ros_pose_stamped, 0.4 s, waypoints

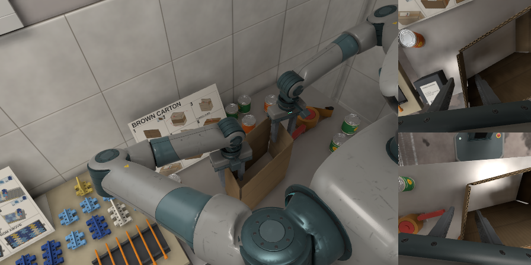R 470 -196 196, -1 0 -100, 22 98 0, 56. L 421 80 198, -1 0 -100, -22 -98 0, 56. Base. Camera -12 377 1077, 59 -27 -76, -52 -85 -10
right_pose: {position: {x: 0.4701, y: -0.1963, z: 0.1964}, orientation: {x: -0.109, y: -0.994, z: -0.002, w: 0.005}}
right_gripper: {position: 0.0563}
left_pose: {position: {x: 0.4205, y: 0.0801, z: 0.1975}, orientation: {x: -0.994, y: 0.108, z: 0.004, w: 0.001}}
left_gripper: {position: 0.0561}
base: {forward: 0.0000, left: 0.0000, turn_left: 0.000}

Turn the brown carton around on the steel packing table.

right_pose: {position: {x: 0.4697, y: -0.1963, z: 0.1663}, orientation: {x: -0.109, y: -0.994, z: -0.002, w: 0.000}}
left_pose: {position: {x: 0.4204, y: 0.0812, z: 0.1677}, orientation: {x: -0.994, y: 0.109, z: 0.002, w: 0.000}}
